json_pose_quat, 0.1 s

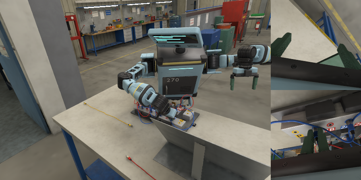R 485 -96 75, -47 32 -82, -56 -83 0, 11. L 370 336 207, 20 0 -98, 0 100 1, 110. Base. Camera 1287 -167 686, -88 -14 -45, -11 99 -10
{"right": {"position": [0.485, -0.096, 0.075], "rotation": [0.088, -0.913, 0.280, 0.284], "gripper": 0.011}, "left": {"position": [0.370, 0.336, 0.207], "rotation": [0.098, 0.000, 0.995, 0.002], "gripper": 0.110}, "base": [0.000, 0.000, 0.000]}

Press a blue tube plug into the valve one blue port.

{"right": {"position": [0.485, -0.096, 0.070], "rotation": [0.085, -0.914, 0.280, 0.279], "gripper": 0.000}, "left": {"position": [0.372, 0.336, 0.207]}}
